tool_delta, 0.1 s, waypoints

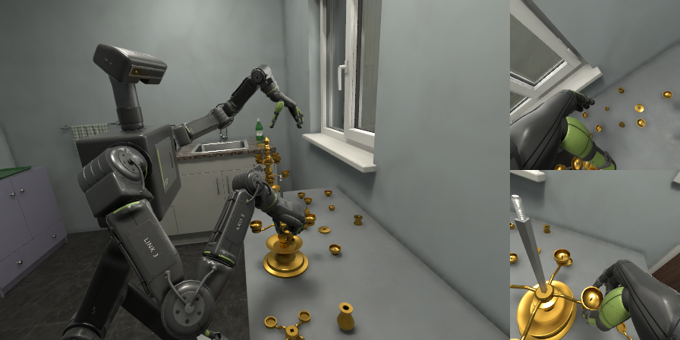R 74 388 661, 1 94 34, 100 2 -7, 24, tips 14 18 124, 14 70 125, 6 45 63, -10 43 56, -22 42 51. L 118 123 1032, -9 99 -4, -99 -10 -11, 96, tips 15 12 123, 21 -106 124, 4 -106 125, -13 -107 122, -28 -104 102. Base. Camera 572, -2 28 96, 100 8 0

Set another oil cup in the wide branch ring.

R498500502500500501485t501513498i502488497m500500500r500500500l501499501 L501500499500500500500 B500500500
